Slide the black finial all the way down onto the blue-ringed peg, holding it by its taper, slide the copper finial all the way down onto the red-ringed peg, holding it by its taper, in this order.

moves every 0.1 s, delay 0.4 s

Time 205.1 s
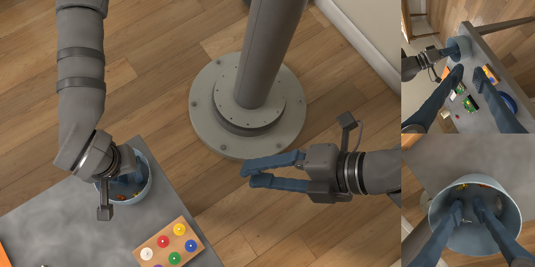C571 R462710297512599504404512475017e456630377 L523668290425564514555573459017e650631310

R514497503503500487500
R516500504503500486500
R511501503502500490500
hold
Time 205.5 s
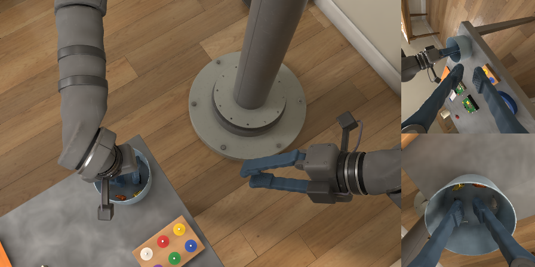C571 R461710297508600503404508475017e456629377 L523668290425564514555573459017e650631310

hold
hold
hold
hold
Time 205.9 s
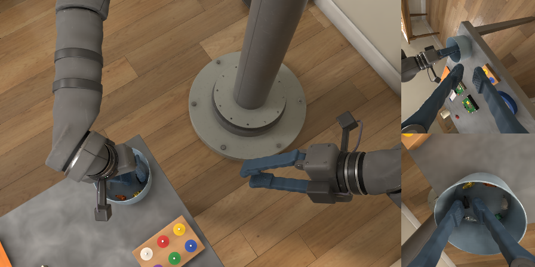C571 R466710298521597506406522476017e458630376 L523668290425565514555573459017e650631310

hold
hold
hold
hold
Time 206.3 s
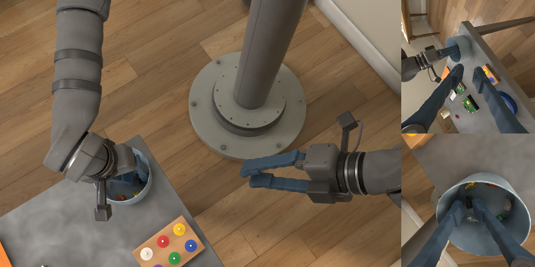C571 R466710298523597506406524476017e458630376 L522668290425564514555573459017e650631310

hold
R500500501500503502500
R501501501499506505500
R500504501499505506500
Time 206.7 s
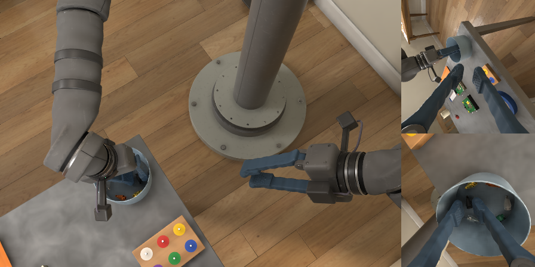C571 R466710298523597506406524476017e458630376 L523668290425564514555573459017e650631310

R500506500499503507500
R498507499498496508500
R497505499497490510500
R495503499497484511500
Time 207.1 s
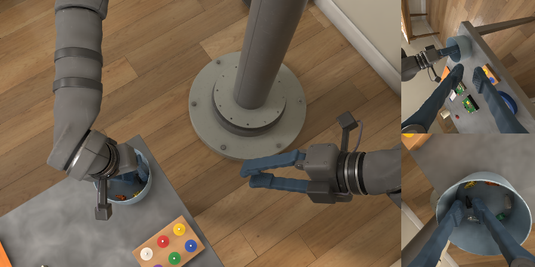C571 R466710298520598505404521479017e457631377 L522668290425564514555573459017e650631310

R494502499497480510500
R493501498497477508500
R493501498497476506500
R493500497498475503500
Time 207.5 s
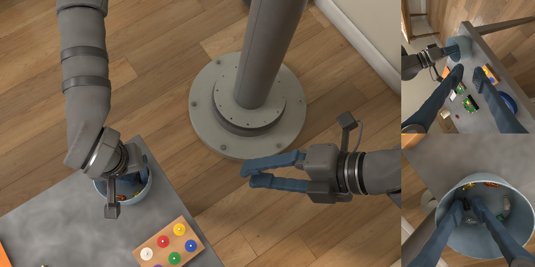C571 R466712298511599503404511474017e455631378 L523668290425564514555573459017e650631310

R494501497499475502500
R495500497500475501500
R495500497500476501500
R495500496500479500500
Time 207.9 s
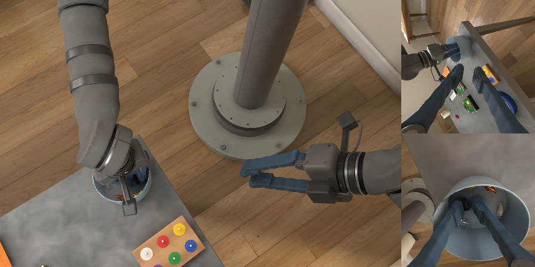C571 R463712298501600501413502450017e454629378 L522668290425564514555573459017e650631310

R496500497500483500500
R495499501500489500500
R494499505
R494499506
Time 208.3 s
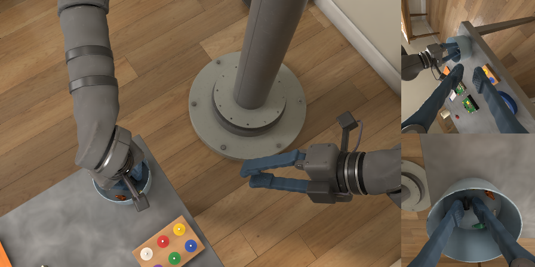C571 R462712297500600501430500428017e455628377 L523668290425564514555573459017e650631310

hold
hold
hold
hold
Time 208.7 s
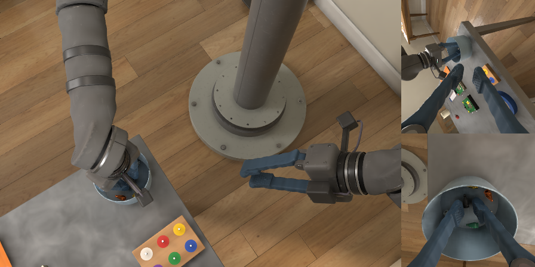C571 R460712297499600501440500420017e455628377 L522668290425564514555573459017e650631310

hold
hold
hold
hold
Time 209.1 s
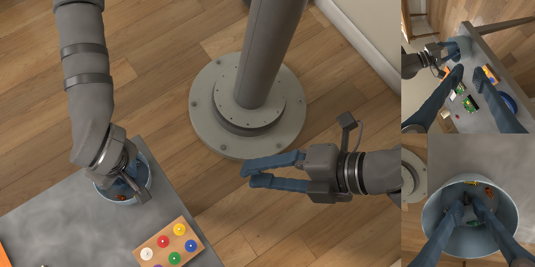C571 R459712298499600501440500420017e453627378 L523668290425564514555573459017e650631310

hold
hold
hold
hold
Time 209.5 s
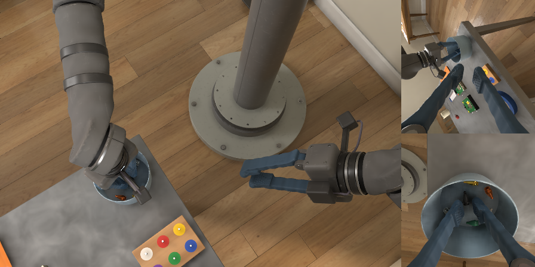C571 R459712298499600501440500420017e453627378 L523668290425564514555573459017e650631310

hold
hold
hold
R499500501501500501500
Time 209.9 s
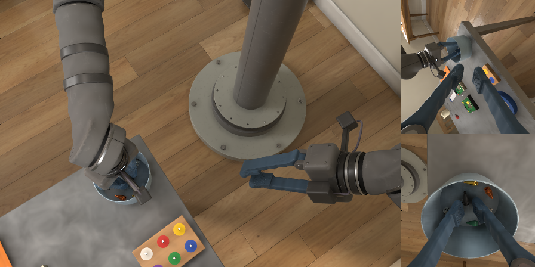C571 R459712298499600501440500420017e453627378 L523668290425564514555573459017e650631310

R499499502503501505500
R498499502505501507500
R499499502506502509500
R499500502506502507500
R499501502
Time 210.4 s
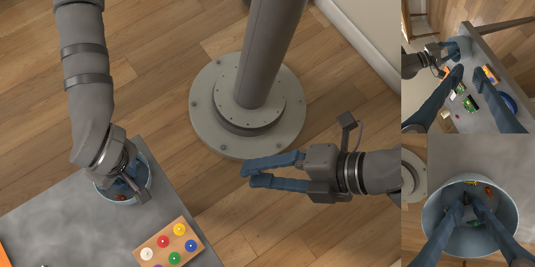C571 R459712298499600501440500420017e453627378 L522668290425564514555573459017e650631310

R499502501
R500503501
hold
R500503500
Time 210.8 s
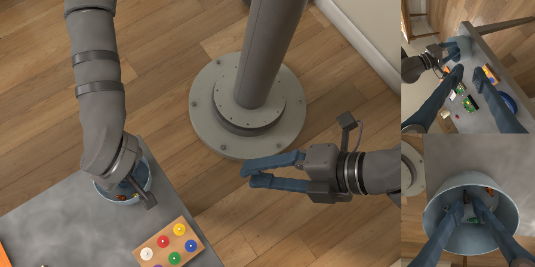C571 R459712298491599508438500422017e459626375 L523668290425565514555573459017e650631310

R500502500
hold
R500500500
hold
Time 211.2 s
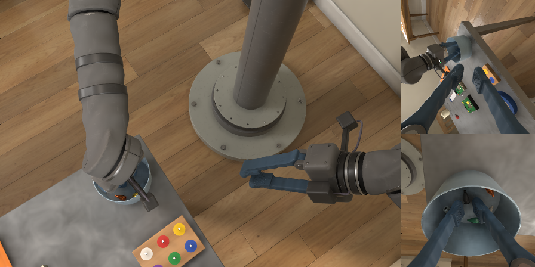C571 R459713299490599509438500422017e461627374 L522668290425564514555573459017e650631310

hold
hold
hold
hold
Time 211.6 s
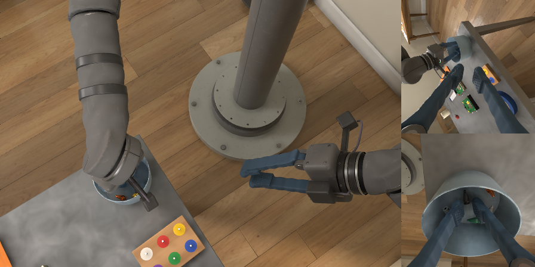C571 R459713299490599509438500422017e461627374 L523668290425564514555573459017e650631310

R500500500500500500492
hold
hold
hold
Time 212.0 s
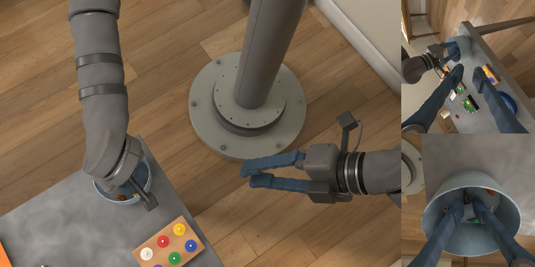C571 R459713299490599509438500422017e461627374 L523668290425564514555573459017e650631310

hold
hold
hold
hold
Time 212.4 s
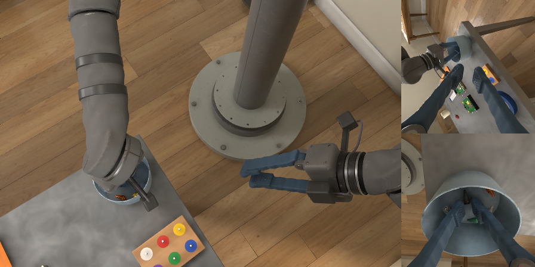C571 R459713299490599509438500422010e461627374 L523668290425564514555573459017e650631310

hold
hold
hold
hold
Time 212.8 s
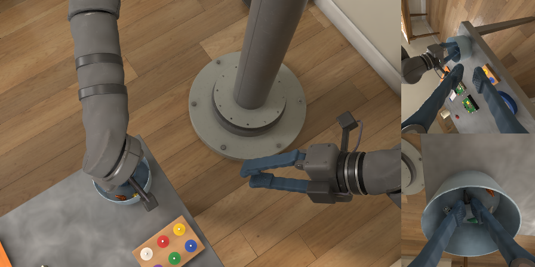C571 R459713299490599509438500422010e461627374 L523668290425564514555573459017e650631310

hold
hold
hold
hold
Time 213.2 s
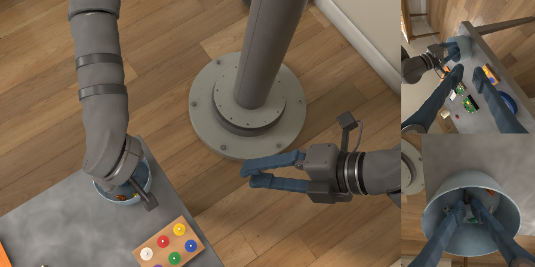C571 R459713299490599509438500422010e461627374 L523668290425564514555573459017e650631310

hold
hold
hold
hold
